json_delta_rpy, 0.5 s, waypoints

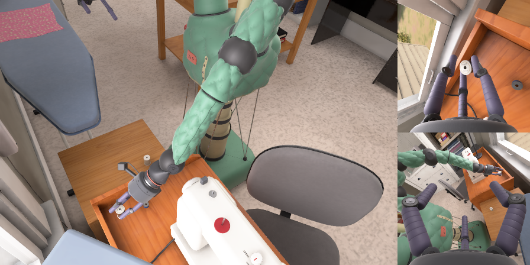R 497 -82 1205, -1 96 -27, 100 1 0, 102. L 715 362 798, 75 -10 -66, -44 -81 -38, 33. Camera 771 784 1629, -41 -51 -76, -82 56 7

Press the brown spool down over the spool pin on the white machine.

{"right": {"position": {"x": -0.2, "y": -0.2, "z": 0.1}, "rotation": {"roll": 0.0, "pitch": -0.1, "yaw": 0.0}}, "left": {"position": {"x": -3.7, "y": 0.1, "z": 10.1}, "grip": 0.21}}
